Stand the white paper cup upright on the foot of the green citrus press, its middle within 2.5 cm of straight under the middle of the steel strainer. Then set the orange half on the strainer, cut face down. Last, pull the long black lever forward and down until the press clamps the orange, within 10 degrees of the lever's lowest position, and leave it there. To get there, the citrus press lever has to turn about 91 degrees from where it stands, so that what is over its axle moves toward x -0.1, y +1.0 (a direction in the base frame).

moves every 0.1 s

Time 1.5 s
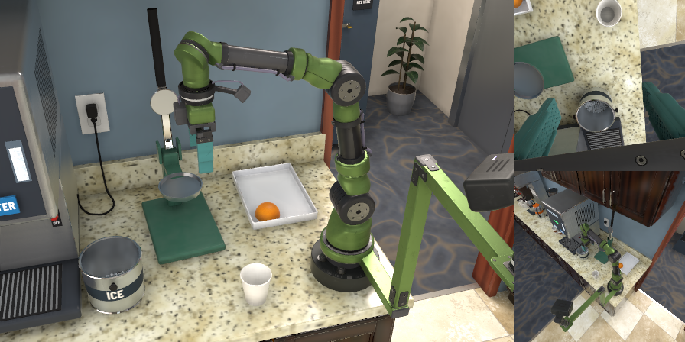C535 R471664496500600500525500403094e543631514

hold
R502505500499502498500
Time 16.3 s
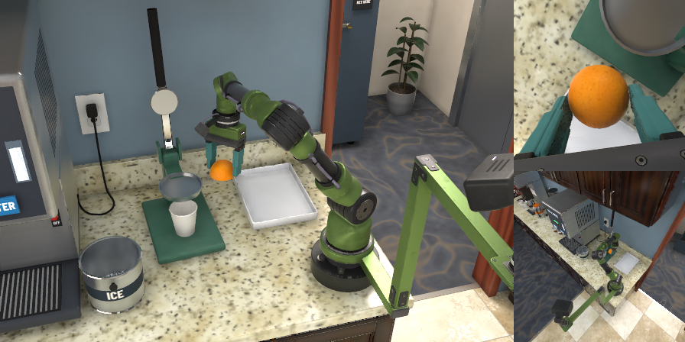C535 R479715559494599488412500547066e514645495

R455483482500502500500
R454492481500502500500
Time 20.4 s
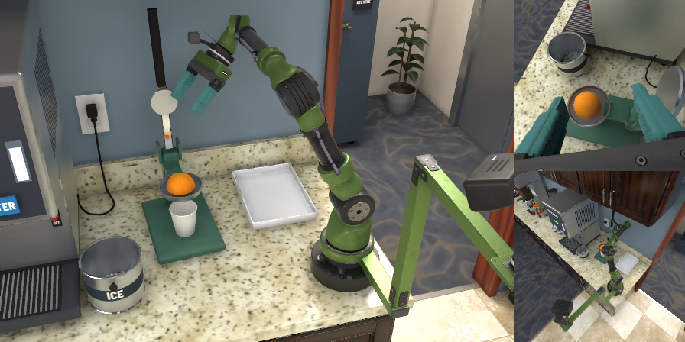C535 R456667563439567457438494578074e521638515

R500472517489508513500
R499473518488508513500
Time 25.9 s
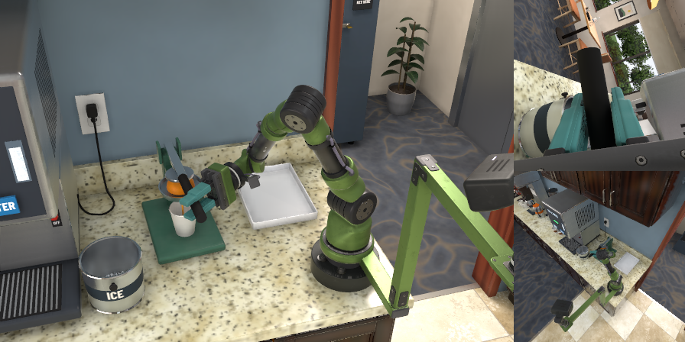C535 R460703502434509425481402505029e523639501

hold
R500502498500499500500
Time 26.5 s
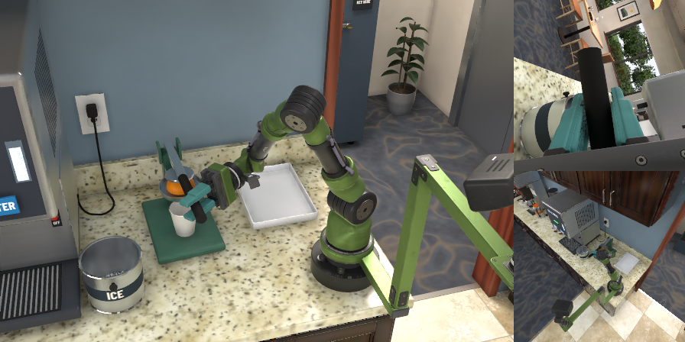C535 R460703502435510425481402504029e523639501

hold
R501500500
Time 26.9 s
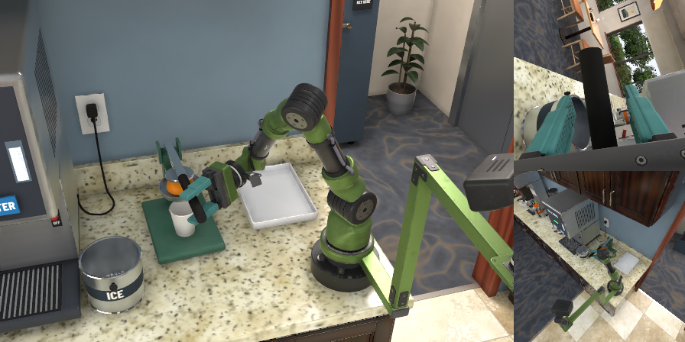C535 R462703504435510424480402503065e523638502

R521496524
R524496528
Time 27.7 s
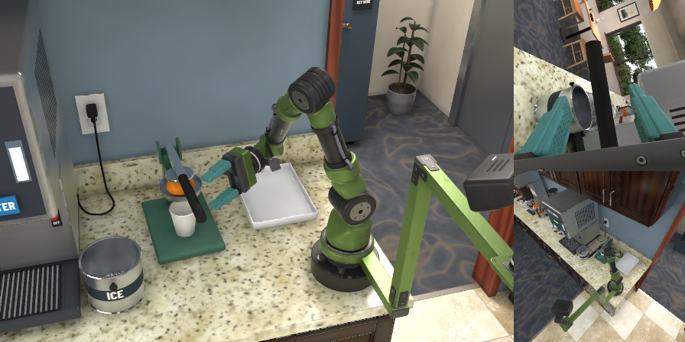C535 R472701516435510424480402504067e528635514

hold
hold
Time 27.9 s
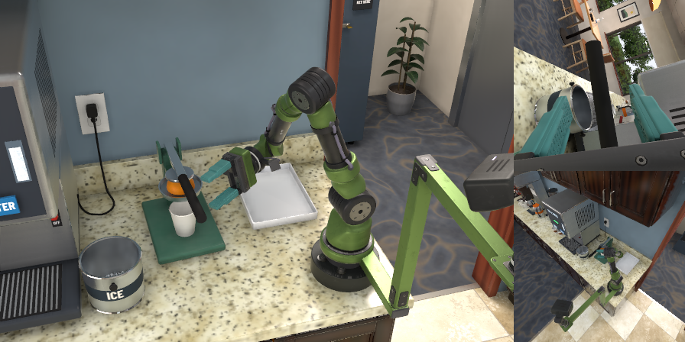C535 R472701516435510424480402504067e528635514

hold
hold
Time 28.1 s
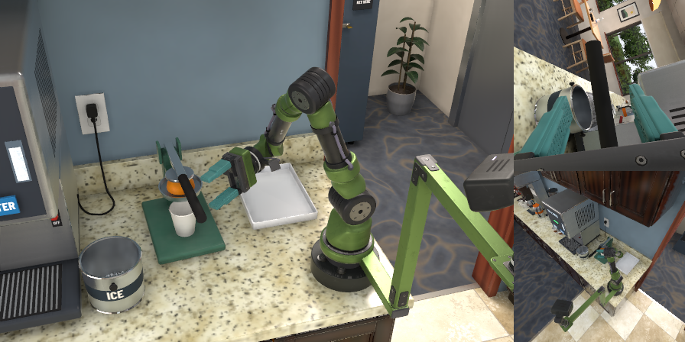C535 R472701516435510424480402504067e528635514

hold
hold
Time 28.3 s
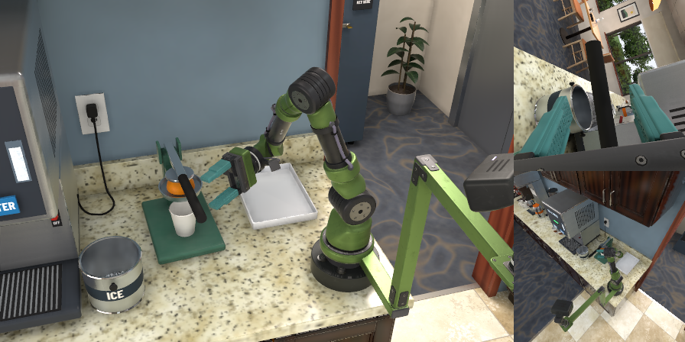C535 R472701516435510424480402504067e528635514

done
